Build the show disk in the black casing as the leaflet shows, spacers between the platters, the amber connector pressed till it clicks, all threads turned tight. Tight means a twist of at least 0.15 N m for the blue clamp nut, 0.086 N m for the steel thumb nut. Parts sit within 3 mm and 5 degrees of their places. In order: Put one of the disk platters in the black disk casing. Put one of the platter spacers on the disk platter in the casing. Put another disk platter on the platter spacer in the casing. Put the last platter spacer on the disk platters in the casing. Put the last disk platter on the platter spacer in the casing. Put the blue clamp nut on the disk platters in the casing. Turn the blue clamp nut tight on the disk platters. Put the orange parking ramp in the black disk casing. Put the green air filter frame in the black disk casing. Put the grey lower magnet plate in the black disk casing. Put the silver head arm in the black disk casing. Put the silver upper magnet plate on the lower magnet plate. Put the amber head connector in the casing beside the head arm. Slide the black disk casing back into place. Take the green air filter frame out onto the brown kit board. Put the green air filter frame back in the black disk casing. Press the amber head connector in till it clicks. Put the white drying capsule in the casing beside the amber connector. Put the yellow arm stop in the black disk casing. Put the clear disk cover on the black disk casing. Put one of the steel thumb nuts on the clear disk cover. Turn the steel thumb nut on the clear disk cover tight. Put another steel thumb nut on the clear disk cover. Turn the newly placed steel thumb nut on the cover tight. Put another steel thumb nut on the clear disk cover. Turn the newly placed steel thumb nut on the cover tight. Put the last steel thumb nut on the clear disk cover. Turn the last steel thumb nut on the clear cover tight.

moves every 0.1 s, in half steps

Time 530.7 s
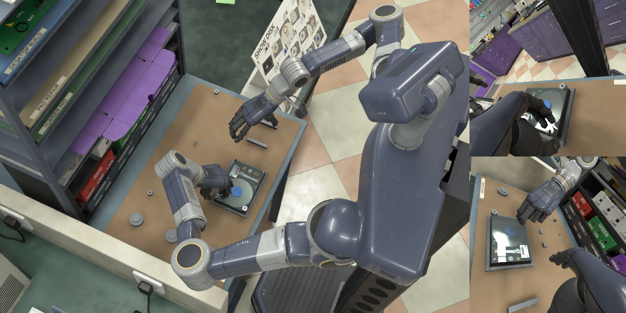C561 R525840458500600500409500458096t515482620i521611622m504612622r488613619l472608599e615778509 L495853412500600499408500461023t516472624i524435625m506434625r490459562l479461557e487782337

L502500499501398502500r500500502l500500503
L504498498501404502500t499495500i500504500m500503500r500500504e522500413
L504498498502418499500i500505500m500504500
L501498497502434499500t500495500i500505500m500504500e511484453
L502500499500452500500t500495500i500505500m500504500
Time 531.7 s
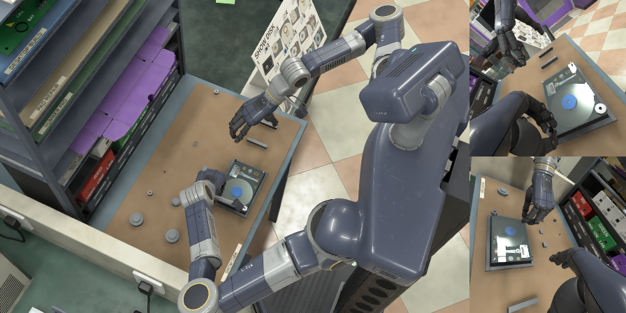C561 R525840458500600500409500458096t515482620i521611622m504612622r488613619l472608599e615778509 L496853412500600500471500404009t515467624i524443626m506443625r490459566l478461559e492779314

L502500499500524500500t501494499i499504499m500501499
L501498497500542500500t501489498i499507499m500501498r500500497l501500498
L501498497500564500500t501489497m500501498
L502500499500582500500m500503498r500500497l501500497e481506564
L502500499499592498500m500504498r500500497
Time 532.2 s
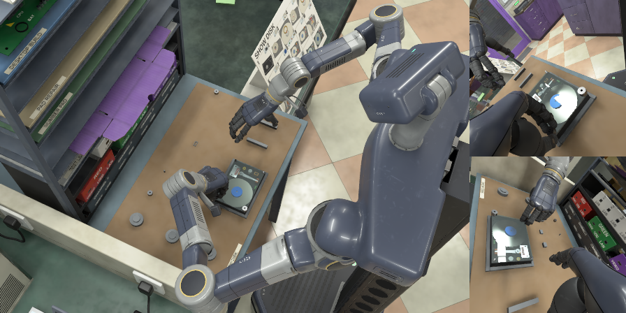C561 R525840458500600500409500458096t515482620i521611622m504612622r488613619l472608599e615778509 L496853412500600500424500435006t515465624i524443626m506443625r490460563l479461557e490783323

L502498499500596500500t501492498l501500498
L502498499500600500500t501491498r500500497l500500498e483486602
L502498499500602500500t501490497i499507497m500504498r500500497l500500498
L501498497500602500500t501491498i499506498m500504499l500500498e496476605
L501498497500602500500t501490497r500499497l500499498
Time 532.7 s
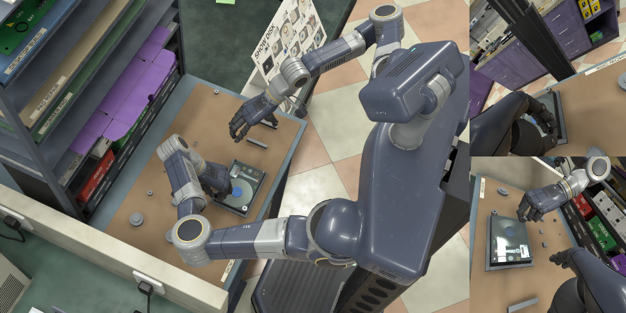C561 R525840458500600500409500458096t515482620i521611622m504612622r488613619l472608599e615778509 L496853412500600500403500524006t514465624i524444626m506444625r490460559l479461553e486779349

L501498497498602501500t502488496i498506498m499505498l500499498
L501498497498594501500e513478576
L501498497500558500500t502488496i498507497r499499499l500499499
L501498497500520500500
Lt501490497m500503498r499499499l500499499
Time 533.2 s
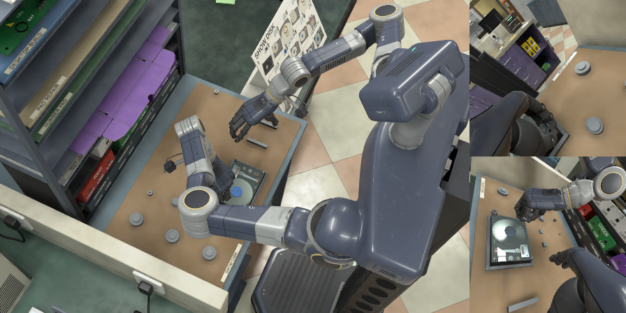C561 R525840459500600500409500458096t515482620i521611622m504612622r488613619l472608599e615778509 L496853412500600500430501572005t515464624i524444626m505444625r490458556l478459551e488775365

Lt501492498i499506498m501502499r500498499
L501498497501500502500
hold
L501498497500498500500t501496499i499503499m500502499r500501500
L501498497500496500500t500500499i499500500m499500500
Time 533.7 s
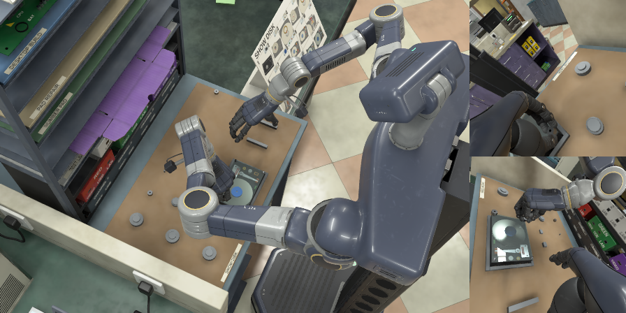C561 R525840459500600500409500458096t515482620i521611622m504612622r488613619l472608599e615778509 L496853412500600500430500571007t514465625i524444626m506443625r490457556l478458551e488775365

L501498497500488500500t500501500i500499500m499499500
L501498497500474500500t500503500i500497500m499497500
L503500497500450500500t500504500i500496500m500496500
L503500497503420501500t500506500i500492500m500493500r500501502l500501501e489514439
L500500496503402501500t501504500r500501504l500501503
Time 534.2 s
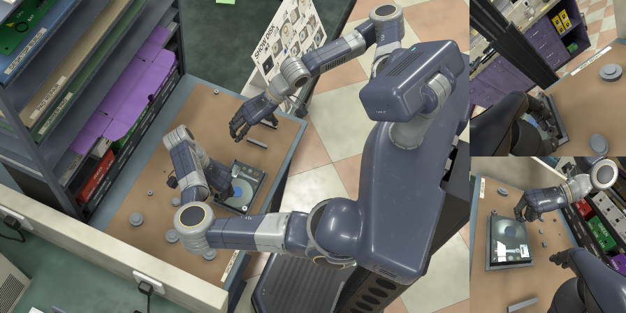C561 R525840459500600500409500458096t515482620i521611622m504612622r488613619l472608599e615778509 L496853412500600500408500539016t514470624i524438626m506439625r490458556l478459551e487778356

L500500496500396500500m501496500l501503504e497522402
L503500497500394500500i500499500r500501506l501501505e501518398
L502498499503396501500
L501498497503398501500r500500504l501500503e518514397
L501498497500400500500r500500502l500500502
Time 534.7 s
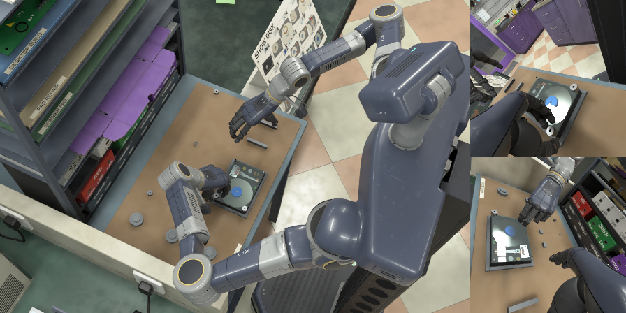C561 R525840458500600500409500458096t515482620i521611622m504612622r488613619l472608599e615778509 L495853412500600499422499437022t515472624i524434626m506435625r490460564l479461557e488783328

L504500498500410500500t500495500i499507499m500505500r500500503l500500503e519496423
L504498498503424501500l500500502
L502498499503442501500t500495500i500506500m500505500r500500501
L502500499500462500500t500495500i500504500m500505500e502486481
L502500499500478500500i500504500m500505500
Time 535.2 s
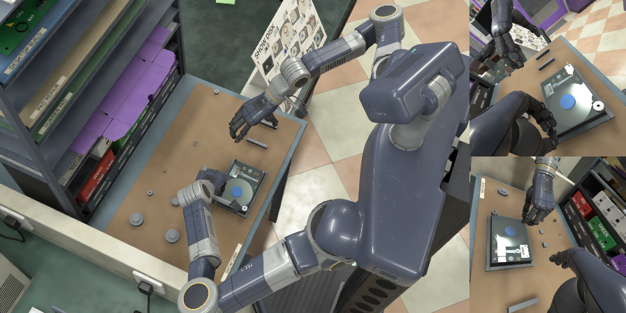C561 R525840458500600500409500458096t515482620i521611622m504612622r488613619l472608599e615778509 L496853412500600500468500405010t515467625i524442626m507441625r490460566l479461560e492780315

L502498499500488500500t500501500i500505500m500505500
Lt500497499i500501500m500501500
L501500497500504500500t501491498i499502499m500502499r500500499l500500499
L501500497500516500500t502486496i499504498m499504497r500500497l501500497
L502500499500532500500t502485495i498506497m499506496
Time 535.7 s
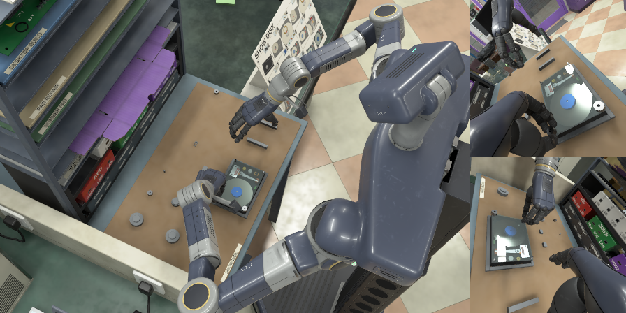C561 R525840458500600500409500458096t515482620i521611622m504612622r488613619l472608599e615778509 L496853412500600500464500407007t515465624i524443626m506443625r490460564l479461558e492780314

L502500499500554500500i499507497m499506497r500500497e493514532
L502498499500574500500i498508498m500506498r500500497l501500497
L503498501500588500500t501488496i499508498e481506573
L504498500500596500500r500500497
L504498498500598500500t499488496r500500497l500500498e480488600
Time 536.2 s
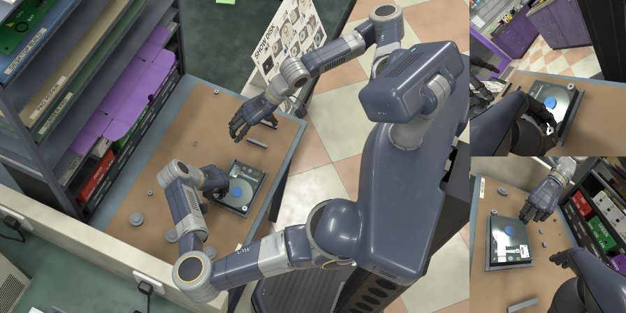C561 R524840458500600500409500458096t515482620i521611622m504612622r488613619l472608599e615778509 L496853412500600500409500458005t517464624i524444626m506444625r490460560l480461554e488783330

L504498498500600500500
L504498498500602500500e493482609
L503498497498602501500t498487496r500499498l500499499
L501498497498602501500e507476600
L501498497498602501500
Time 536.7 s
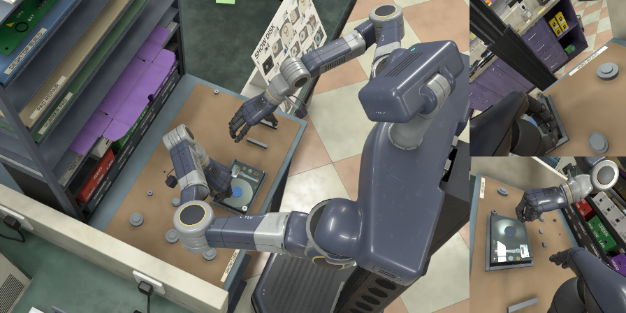C561 R525840459500600500409500458096t515482620i521611622m504612622r488613619l472608599e615778509 L496853412500600500414500551005t516464624i524444626m506444625r491459557l479460552e487778357

L501498497500580500500m500504498r499499499l500499499
L501498497500538500500
hold
Lr500499499l500499499
hold
Lt499493498i499503499m500502499
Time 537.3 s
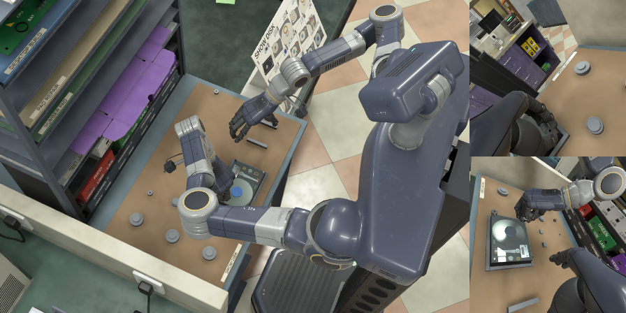C561 R525840459500600500409500458096t515482620i521611622m504612622r488613619l472608599e615778509 L496853412500600500431500572005t516464624i524444626m506444625r490458556l478458551e488776364

L501498497501496502500t501500500i500501500m500501500r500501501l500501501
L501498497501486502500t500502500i500498500m500499500
L501498497500474500500t500503500i500497500m500497500e497500488
L501498497500450500500t499503500i500496500m500496500
L501500497501420502500t499506500i500492500m500492500r500500502l501500502e490514441
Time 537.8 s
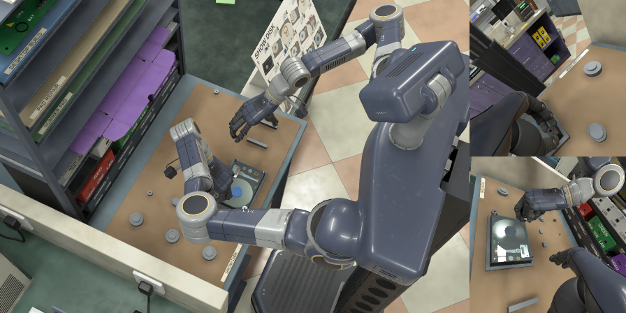C561 R525840459500600500409500458096t515482620i521611622m504612622r488613619l472608599e615778509 L496853412500600500416500555012t516468625i525441626m506441625r490459557l478459552e487777360

L501500497501402502500t499504500r500500504
L501500497502396499500i499495500r500501503l501501505e497524402
L503500497502394499500i499499500r500501506l500501503e502520395
L503498497502394499500l500500503
L501498497501398502500r500499503l500500502e517512398
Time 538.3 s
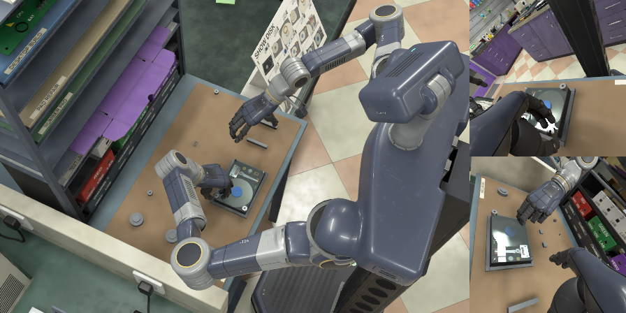C561 R525840458500600500409500458096t515482620i521611622m504612622r488613619l472608599e615778509 L496853412500600499408500461022t515472625i524435626m506435625r490460564l478460557e487782334

L501500497501402502500r500500502
L504500498503410501500t500494500i500506500m500505500l501501502e519496423
L504498498502424499500
L502498499500442500500t500494500i500507500m500505500r500500501
L502500499500462500500t500494500i500507500m500506500l500500501
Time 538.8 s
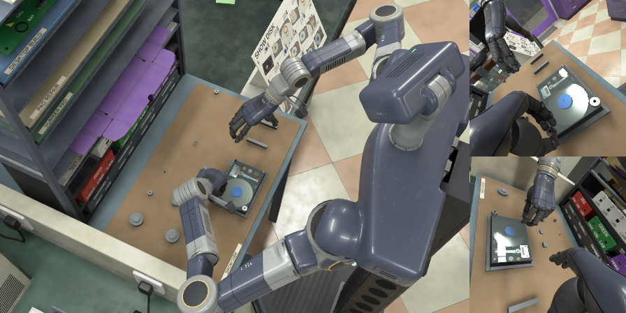C561 R525840458500600500409500458096t515482620i521611622m504612622r488613619l472608599e615778509 L496853412500600499461499408012t515467625i524441626m506439625r490460566l479461559e492781316

L502500499502478499500t500499500i500507500m500505500e500488491
L502498499500488500500t500500499i500507499m500506499
Lt500495499i499504499m500501500
L502500499501504502500t501489497i499504498m500502498r500500499l500500499
L501500497501516502500t502484496i498506498m500504498r500500497l500500497
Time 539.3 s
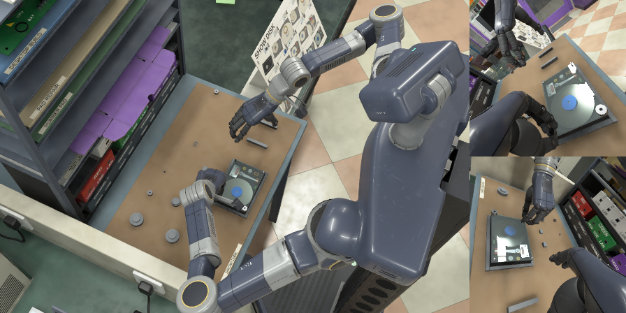C561 R525840459500600500409500458096t515482620i521611622m504612622r488613619l472608599e615778509 L496853412500600500471500404008t514467625i524445626m506444626r490460566l479461560e491778314

L501500497500532500500t502482494i498507497m500506497l501500497
L502500499500552500500t502484495i498509497r500500497
L502500499500574500500m499506497r500500497l501499498
L502498499499588498500r500500497l500500498e480506575
L502498499499596498500r500500497l500500498
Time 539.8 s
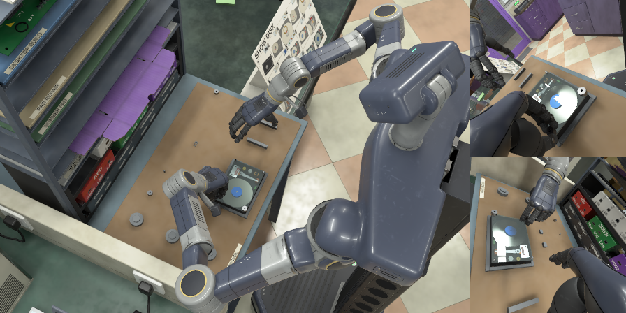C561 R525840458500600500409500458096t515482620i521611622m504612622r488613619l472608599e615778509 L496853412500600500424500435005t514465625i525445626m506444625r490460562l479460555e489783325

L502498499500600500500r500500497l500500498e479486602
L503498501500600500500
L502498499500602500500m500505498r500499497l500499498e494480606
L502498499500602500500
L502498499499602503500e509480595
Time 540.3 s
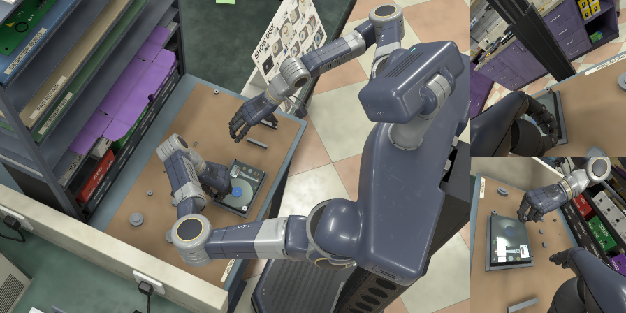C561 R525840458500600500409500458096t515482620i521611622m504612622r488613619l472608599e615778509 L496853412500600500401500515005t514464625i525445626m506444625r491460558l479460553e486779352

L502498499499602503500i497509496r499499499l500499499
L502498499500580500500e511482563
L501498497500538500500
Lr500498499l500499499
hold
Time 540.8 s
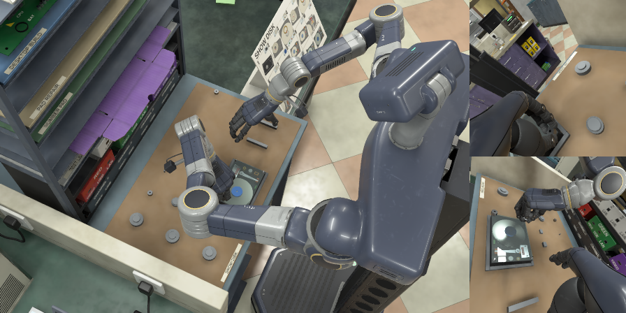C561 R525840459500600500409500458096t515482620i521611622m504612622r488613619l472608599e615778509 L496853412501600500430500572005t514465625i524445626m506444625r490458557l478458551e488775365

hold
L501498497
hold
L500498496
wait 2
Lt503489497i498508498m500503499
hold
Lt502492498i499506498m500502499
L501498497500498500500t500497499i500502499m500501499
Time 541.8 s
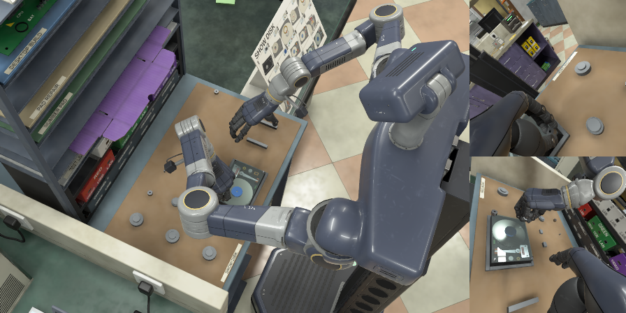C561 R525840459500600500409500458096t515482620i521611622m504612622r488613619l472608599e615778509 L496853412500600500430500572006t514465625i524445626m506444625r490457556l478458551e488775364

L501498497500494500500t500501500i500499500m500499500
L501498497500482500500t500502500i499498500m500498500
L501498497501464502500t500503500i500497500m500497500
L500500496501434502500t500504500i500495500m500496500e491510451
L501500497500408500500t501506500i501488500m500492500r500500503l501502503
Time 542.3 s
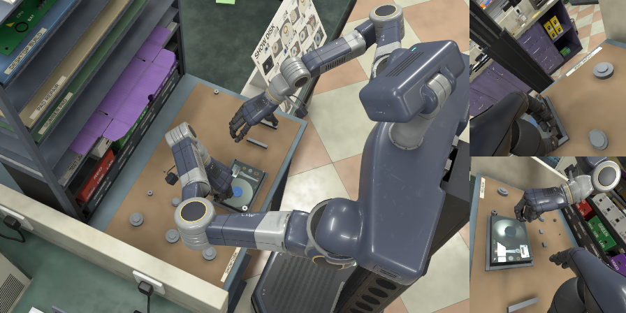C561 R525840459500600500409500458096t515482620i521611622m504612622r488613619l472608599e615778509 L496853412499600500412500548013t514468625i524441626m506440625r490457556l478458551e487777358

L501500497500398500500t501504500i499492499m500494500r500501504l501503504e494520410
L503498497503396501500i499496499r500502507l500501504
L502498495503396501500i499501499l500501502e505518392
L503500497502396499500r500500503l500500502
L501500497500398500500r500500502e519508403
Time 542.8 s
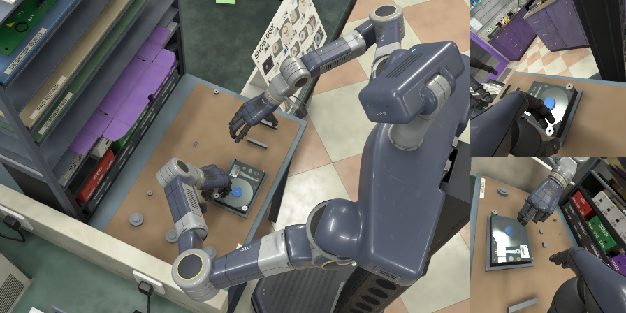C561 R525840458500600500409500458096t515482620i521611622m504612622r488613619l472608599e615778509 L496853412500600499412499453023t515472625i523434625m506435625r490459563l478460556e488782331

L502498499501404502500t500493499i500504500m500504500r500501503l501501504
L502498499503418501500i500505500m500505500e517490433
L504498498502432499500m500505500
L502498499500452500500t500496500i500505500m500505500
L502500499500472500500t500497500i500505500m500505500
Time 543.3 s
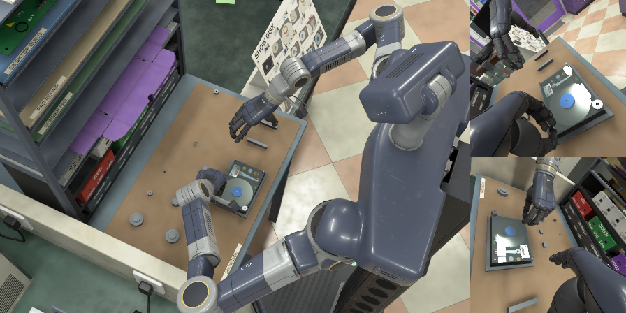C561 R525840458500600500409500458096t515482620i521611622m504612622r488613619l472608599e615778509 L496853412500600500466500406010t515466624i524440625m506441625r490460566l479461559e491779315

L502500499500484500500t500501500i500505500m500505500
L502500499501492502500i500500499m500503500
L501500497501500502500t501494499i500502499m500502499r500500499
L501500497500508500500t502488497i499503499m500503498r500500497l500499498
L501500497500524500500t502487496i499505498m500504497l501500497
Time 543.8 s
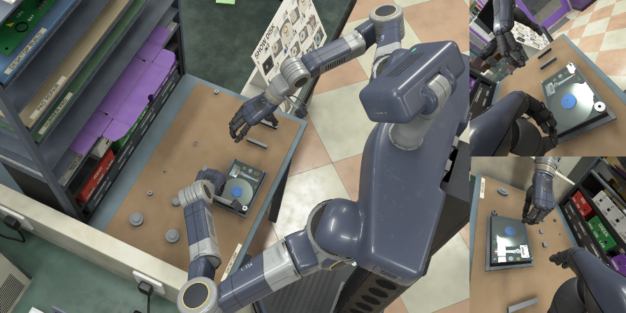C561 R525840458500600500409500458096t515482620i521611622m504612622r488613619l472608599e615778509 L495853412500600500467500406007t515465624i524441626m506443625r490460564l479461558e492779314

L504500498500542500500t501491497i499505498m500503498r500500497l501500497e495512522
L504500498499564498500i499506498m500504498r500500497l501500497
L504498498499582498500r500500497
L504498498500592500500t500492498r500500497l500500498e479502583
L504498498500598500500t499490497i499506498m500505498r500500497l500500498
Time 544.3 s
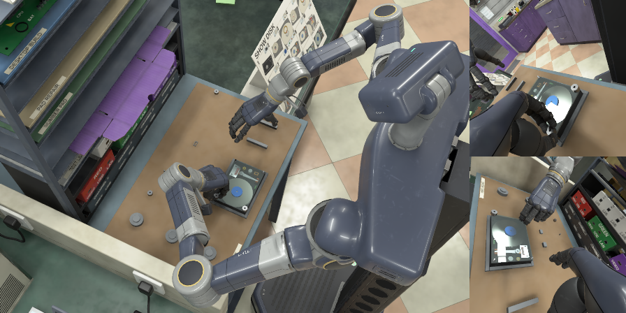C561 R525840459500600500409500458096t515482620i521611622m504612622r488613619l472608599e615778509 L495853412500600500413500450006t516464624i524442625m506444625r490460560l479461554e488782327

L504498498500600500500l500500498e482486605
L503498497500602500500r500499498l500499498
L503498497500602500500t500488496i498506498e498480605
L503498497498602501500r500499498l500499499
L503498497498602501500r499499499l500499499e510478594
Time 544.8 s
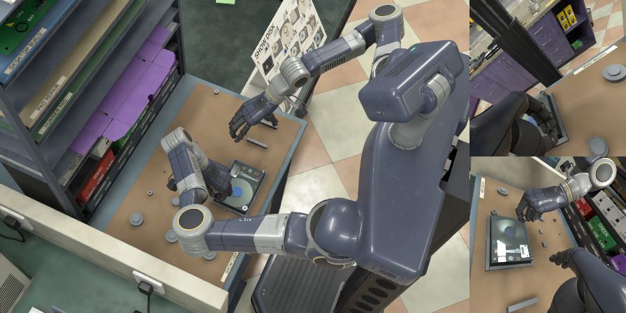C561 R525840459500600500409500458096t515482620i521611622m504612622r488613619l472608599e615778509 L496853412500600500410500543006t516464624i523443625m506444625r491459557l479460552e486778355

L503498497498594501500i499506498
L500496496500558500500
L500498496500520500500t499487496r500498499l500499499
hold
hold
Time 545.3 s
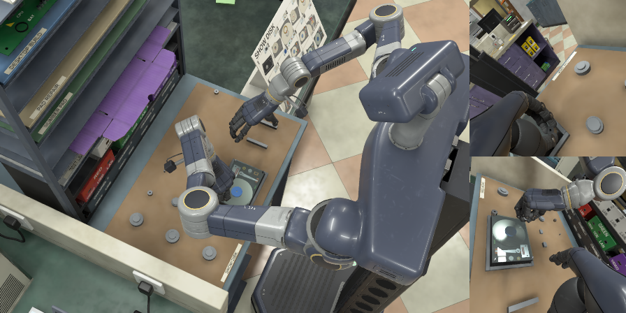C561 R525840459500600500409500458096t515482620i521611622m504612622r488613619l472608599e615778509 L496853412500600500431500572005t516464624i524442625m506444625r490457556l478458551e488775365

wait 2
L502498495500498500500t499492498i499504499m500503499
L502498495500492500500t500498500i500501500m500501500
L502498495500480500500t500501500i500499500m500499500
L500498496500464500500t500502500i500497500m500497500e495504480
L500498496501436502500t500503500i500496500m500496500
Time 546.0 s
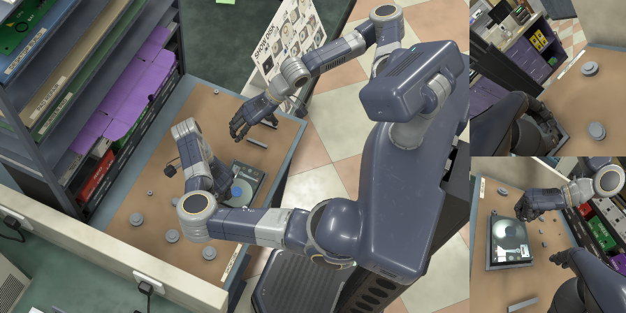C561 R525840459500600500409500458096t515482620i521611622m504612622r488613619l472608599e615778509 L496853412500600499420500560010t516467625i524441625m506443625r490457556l478458551e488776362

L501500497501410502500t500504499i500494500m500493500r500500501l500500501e490516430
L501500497502396499500t500505499m500493500r500501502l500502504
L501500497502394499500m500495500r500502506l501503504e499520397
L501498497501396502500t499502500r500501504l500501504
L503498497501396502500i500499500l500500502e513512395
